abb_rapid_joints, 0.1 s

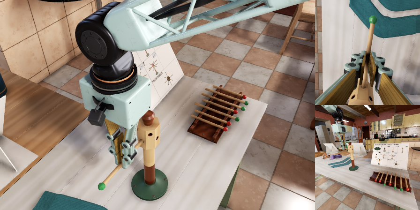R joints -3 47 74 0 59 94, 963 43 258, 0 0 -100, 100 -3 0, 8. Torso joints 143. Camera 653 400 856, 38 -63 -67, -86 -51 0
MoveAbsJ [-2.6,47.2,73.6,0.0,59.2,94.1], vmax, fine, tool0;
g_MoveTo 8.0;
Set_torso [142.9];

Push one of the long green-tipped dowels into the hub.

MoveAbsJ [-2.2,47.2,73.7,0.0,59.1,93.8], vmax, fine, tool0;
g_MoveTo 0.2;
